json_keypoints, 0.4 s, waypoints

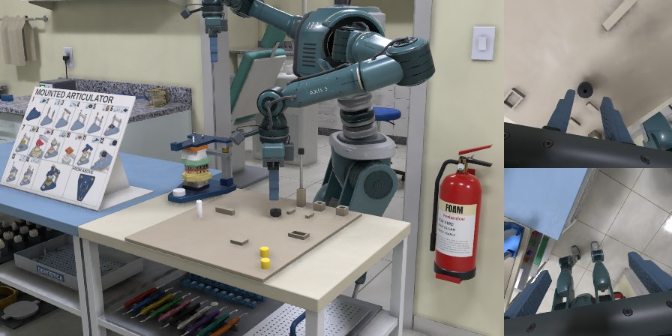R 397 -123 1191, 0 0 -100, 0 -100 0, 110. L 276 447 926, 0 0 -100, -13 -99 0, 38. Base. Camera 416 1707 1332, -7 -96 -26, -100 8 -2
{"right": {"points": [397.3, -123.6, 1311.4, 397.3, -58.5, 1191.5, 397.3, -188.5, 1191.4]}, "left": {"points": [276.2, 446.9, 1046.1, 272.0, 418.0, 926.2, 279.6, 475.1, 926.0]}, "base": [0.0, 0.0, 0.000]}

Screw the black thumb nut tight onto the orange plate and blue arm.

{"right": {"points": [397.8, -123.8, 1311.2, 397.7, -58.7, 1191.2, 397.7, -188.7, 1191.2]}, "left": {"points": [273.3, 451.3, 1037.1, 268.0, 423.2, 917.1, 277.5, 480.0, 917.2]}, "base": [-0.4, 0.0, 0.000]}
